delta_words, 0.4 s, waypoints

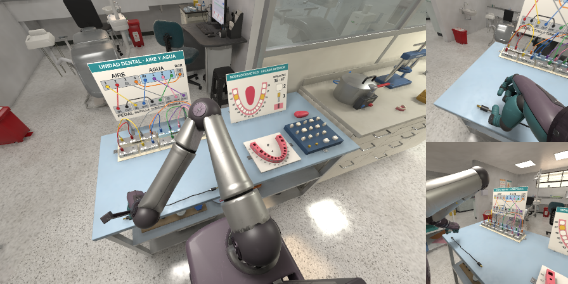R -339 714 234, -42 90 -13, -34 -2 94, 13, tips 17 27 106, 17 66 108, 7 44 74, -10 40 66, -21 39 59. Base. Camera 1605, 0 77 64, 100 0 0

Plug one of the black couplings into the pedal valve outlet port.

R down 29 near 4 tipnear 1 cw 1 open 1t500500500r500500500l500500500 B500500500
